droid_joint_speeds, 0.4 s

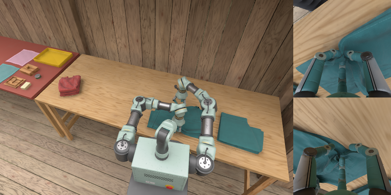R joints 101 8 -110 55 -102 97 -84, 633 -73 63, 3 -1 -100, 15 -99 1, 42, tips 0 -30 146, 25 14 146, -25 14 146. L joints 87 3 -87 102 -130 114 145, 401 -71 28, -1 0 -100, 9 100 0, 5, tips 0 12 143, 7 -3 142, -10 -5 143. Torso joints 243. Base. Camera -390 -35 1226, 66 16 -74, 20 -98 -3

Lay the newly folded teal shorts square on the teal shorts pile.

[-0.02, -0.04, -0.02, -0.01, 0.01, -0.06, -0.54, 0.77, 0.000, 0.005, -0.001, -0.005, -0.002, -0.001, 0.005, -0.002, -0.001, 0.00, 0.00, 0.00, 0.00, 0.00, 0.00, 0.00, 0.89, 0.000, 0.000, 0.000, 0.000, 0.000, 0.000, 0.000, 0.000, 0.000, 0.000, 0.000, 0.000, 0.000]
